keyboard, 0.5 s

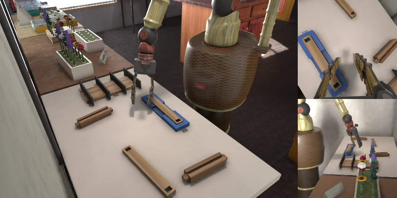R -57 552 811, -14 93 -32, -99 -15 0, 57. Base. Camera 628, -2 56 83, 100 4 0

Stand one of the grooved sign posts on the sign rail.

> a60 r8 k12 e17 j2
